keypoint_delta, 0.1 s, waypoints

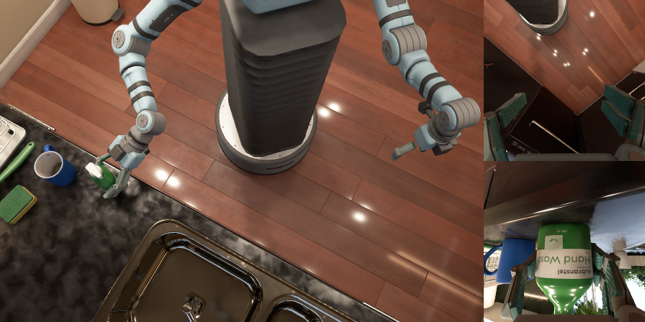R -407 1094 306, -66 50 -56, 65 0 -76, 76. L 450 1017 365, 0 100 0, 96 0 28, 120. Camera 1141, -1 95 32, 100 1 0

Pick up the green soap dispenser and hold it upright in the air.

R500500500509500490492500510 L500500500
